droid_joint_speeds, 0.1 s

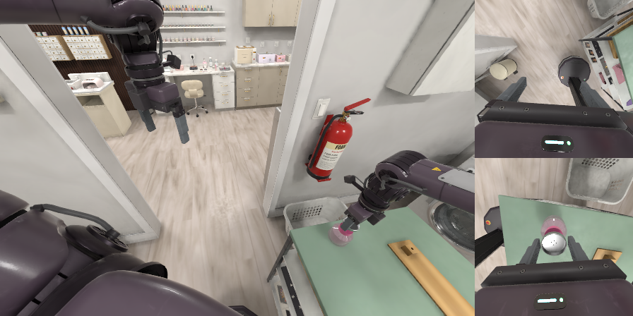R joints 103 29 -120 80 -69 15 -92, 556 -193 984, 0 0 -100, 79 -61 0, 56. L joints 9 144 10 111 -84 57 115, 357 367 1311, 0 0 -100, 0 -100 0, 110. Torso joints 814. Base. Camera 130 40 1533, 66 35 -66, 47 -88 0

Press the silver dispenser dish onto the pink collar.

[0.00, 0.00, 0.00, 0.00, 0.00, 0.00, 0.00, 0.45, 0.00, 0.00, 0.00, 0.00, 0.00, 0.00, 0.00, 0.00, 0.000, 0.000, 0.000, 0.00]
